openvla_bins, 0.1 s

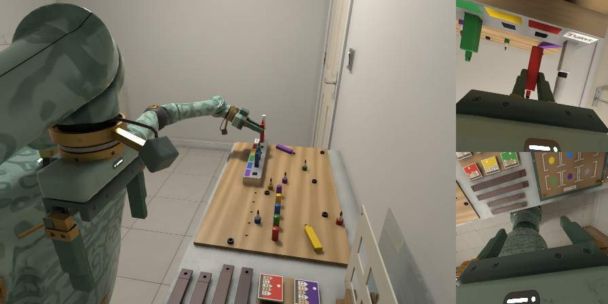R -137 105 357, 0 90 43, -22 42 -88, 110. L 139 -97 1266, 89 46 1, 21 -42 88, 21. Base. Camera 590, -1 -90 -43

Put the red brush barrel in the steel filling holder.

128 128 128 128 128 128 255 128 129 129 128 128 128 43 128 128 128
